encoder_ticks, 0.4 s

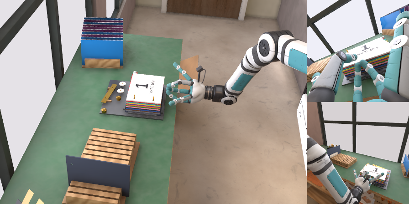R joints 59 94 61 113 80 11, 596 -452 91, 100 10 0, 2 -21 -98, 12, tips 0 -16 146, 113 -37 129, 8 10 146, -8 10 146, -111 -36 131. Torso joints 841. Base. Camera 462 919 1076, 11 -78 -61, -98 -19 6
2720,3123,2737,3337,2956,2170,12,0,-16,146,113,-37,129,8,10,146,-8,10,146,-111,-36,131,841,0,0,2048

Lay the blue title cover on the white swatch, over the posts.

2685,3032,2803,3180,2931,1983,12,0,-14,146,113,-36,129,8,12,147,-8,12,147,-113,-37,129,841,0,0,2048
